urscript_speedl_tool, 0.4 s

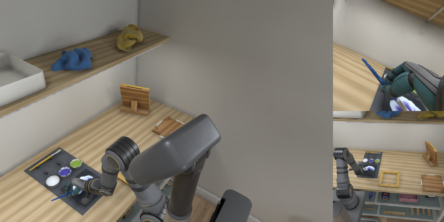R -339 964 661, -55 83 -11, -70 -39 60, 6, tips 13 30 104, 17 48 105, 3 48 105. Base. Camera 1049, 6 58 81, 99 -10 0

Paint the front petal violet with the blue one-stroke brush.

speedl(in_tool([-0.006, -0.014, 0.039, 0.12, 0.05, -0.09]), a=5)
rq_move(255)
set_thumb([0.000, 0.000, 0.000])
set_index([0.000, 0.000, 0.000])
set_middle([0.000, 0.000, 0.000])
set_base([0.000, 0.000, 0.000])
